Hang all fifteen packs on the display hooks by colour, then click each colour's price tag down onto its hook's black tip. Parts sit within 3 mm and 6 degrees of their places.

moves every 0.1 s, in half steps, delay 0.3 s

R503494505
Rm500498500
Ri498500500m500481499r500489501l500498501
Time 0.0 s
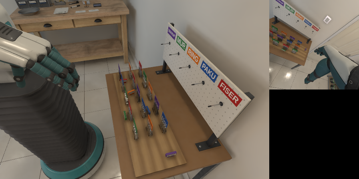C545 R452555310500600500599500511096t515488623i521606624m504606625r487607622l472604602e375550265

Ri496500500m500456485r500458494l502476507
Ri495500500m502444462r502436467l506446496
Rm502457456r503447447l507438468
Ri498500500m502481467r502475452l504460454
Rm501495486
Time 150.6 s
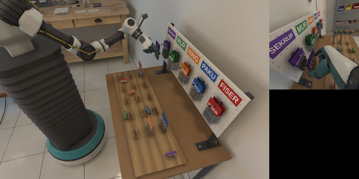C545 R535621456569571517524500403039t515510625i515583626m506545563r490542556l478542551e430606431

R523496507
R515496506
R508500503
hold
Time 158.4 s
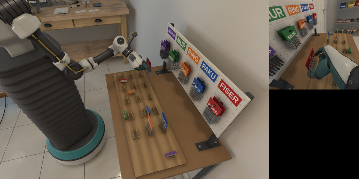C545 R521638433567571521530501405039t515510624i516583625m506544564r491541557l479540552e414621407

R545460399500494500500
R545462401500494500500
R543464403500494500500
R541466412500494500500
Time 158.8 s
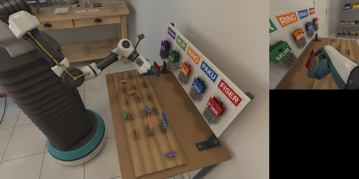C545 R531631412566571524534500406039t515510624i516583625m506545563r490542556l478541551e423615385

R534468427500494500500
R528474440
R518480457498498500500
R512486470498498500500
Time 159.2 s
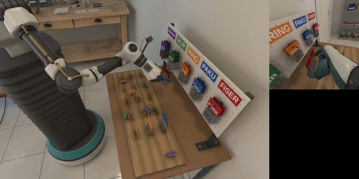C545 R540624394565571527539500408039t515510624i516583625m506545563r490542556l478542551e430602363

R506490483
R503494490
Rt503523497r500501500
hold
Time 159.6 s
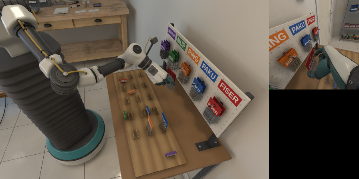C545 R544621385564571528540500409039t515510624i516583625m506545563r490542556l478542551e434590353

hold
B500498497
B500490489
B500479479
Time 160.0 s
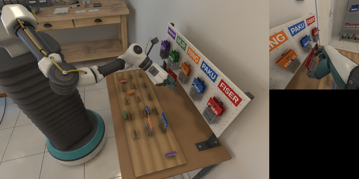C545 R544621384564571528541500409039t516510624i516583625m506545563r490543556l478542551e434588351

B500470469
B499464463
B499462460
B499465463
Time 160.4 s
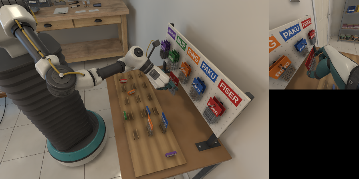C545 R545620373566571525536499407039t517510624i516583625m506545563r490543556l478542551e434589346

B500471469
B500480478
R494490508 B500490489
hold
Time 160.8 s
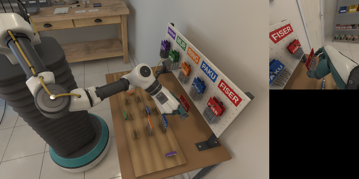C545 R549622339568571519526500403039t517510624i516583625m506545563r490543556l478542551e435589326

hold
hold
hold
hold
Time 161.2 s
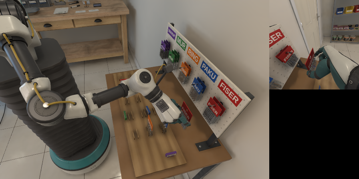C545 R548621331569571516523500403039t517510624i516583625m506545563r490543556l478542551e434588318

hold
hold
hold
R506496504
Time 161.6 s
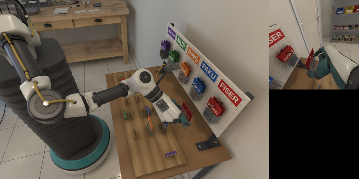C545 R548621331568571516523500403039t517510624i516583625m506545563r490543556l478542551e434588319

R518496505
R538496507
R552494510
R555496514499500498500
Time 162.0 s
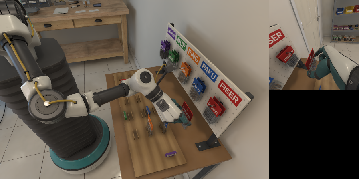C545 R549621331568571516523500403039t517510624i516583625m506545563r490543556l478542551e434589319

R547496514
R535496510
R523496507
R512496504
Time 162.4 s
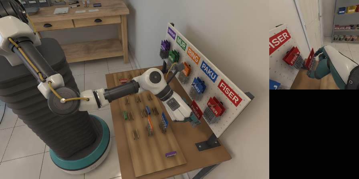C545 R559621333568571517523500403039t517510624i516583625m506545563r490543556l478542551e440596331

R506494504
Rt500523497
R499496503
hold
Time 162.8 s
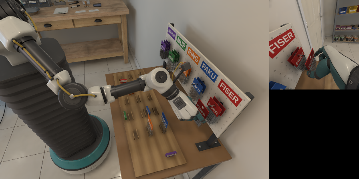C545 R564621334569571516523500403039t517510624i516583625m506545563r490543556l478542551e445598339

R498496501
hold
hold
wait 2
R496496499
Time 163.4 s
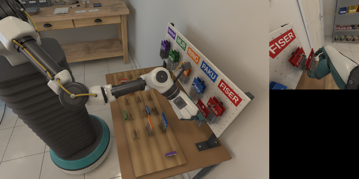C545 R564621334569571516523500403039t516510624i516583625m506545563r490543556l478542551e445598340

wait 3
R508494504
R518494505502500499500
R525496506
R526496508t503523497
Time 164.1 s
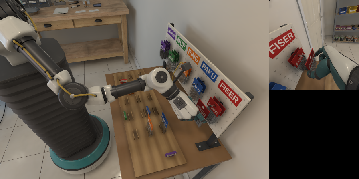C545 R564621334569571516523500403039t516510624i516583625m506545563r490543556l478542551e445598340

R526496508
R524496509500500500500
R517498507
R508500506
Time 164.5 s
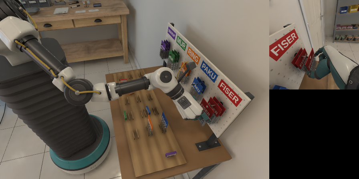C545 R569621335569570517523500403039t516510624i516583625m506545563r490543556l478542551e449597345

hold
hold
hold
Rt500523497
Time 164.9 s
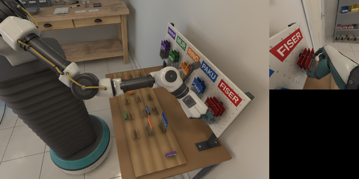C545 R573621336569571517524501403039t517510624i516583625m506545563r490543556l478542551e453596351

R498496501t500517498i500483498
R498498501t500506500i500494500
Rt500499500i500501500
Rt501497500i501503500
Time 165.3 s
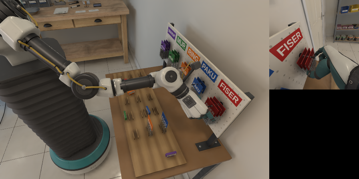C545 R573621336569571517523501403039t517510624i516583625m506545563r490543556l478542551e453596351

Rt501495500i501505500
Rt500486500i501515500m500499505r500498503l500499504
R494496500t499489500i500513500m500498507r500499503l500499503
R485494499t498493500i499508500m500498508r500498507l501498506
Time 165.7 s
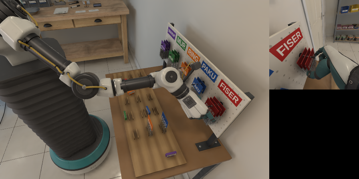C545 R573622336569571517523501403042t516507624i515585625m506545563r490543556l478542551e453596351

R471494495i499500500m500500506r500500504l500499503
R448494488m500501504r500500504
R423498483r500500502l500500502
R401506486r500500502
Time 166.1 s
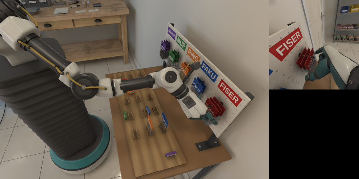C545 R573622336569571517523501403060t516495624i516599626m506543570r490542560l478540554e453596350

R389516496m500500501
R387528509r500499501l500500502
R389536520r500499501
R389544526
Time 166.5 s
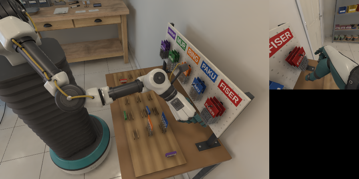C545 R559622333569570517523500403060t515496625i515597626m506544573r490541564l478540558e441597334

R393544527r500500501l501500501
R396544523r500500501
R402540522
R416534519
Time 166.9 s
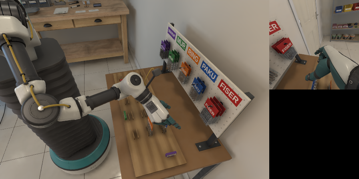C545 R537629336569570517523500403060t515496625i515597626m506544574r490540565l478540559e427591316

R430528519499500503500
R450520514
R466514511
R479508507
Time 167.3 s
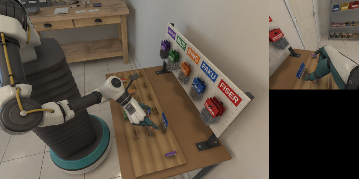C545 R517638340569570517523500403060t515496625i515597626m506544574r490540566l479539560e416589310

R489504506
hold
R499498504
hold
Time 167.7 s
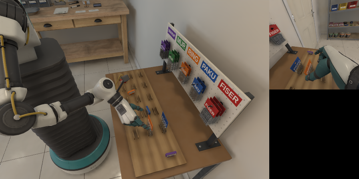C545 R510641342568571516523500403060t515496625i515597626m506544574r490540566l479539560e410592310

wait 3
R501498504
R504500505
hold
hold
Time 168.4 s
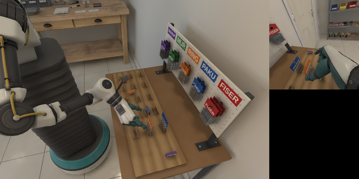C545 R509641342568571516523500403060t515496625i515597626m506544574r490540566l479539560e409593310

hold
R503508503
R510520505499498498500
R521542508
R528558510
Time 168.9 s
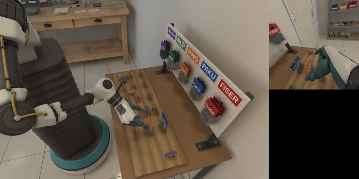C545 R509642342568571517523500403060t515496625i515597626m506544574r490540566l479539560e409594311

R529564512
R525558511
R520546508
R512532504
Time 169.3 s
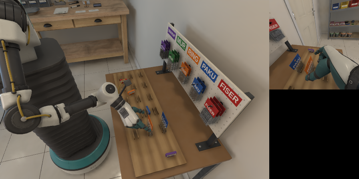C545 R513650343569571517524500403060t515496625i515597626m506544574r490540566l479539560e406604320

R508518504
R503510503
hold
hold
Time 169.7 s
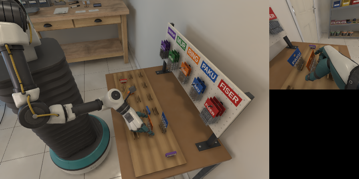C545 R517660344569571517524500403060t515496625i515597626m506544574r490540566l479539560e406611329

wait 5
R498498501t500511500i500489500
R497498499
Rt500510500i500490500
R498498501t500509499i500492499
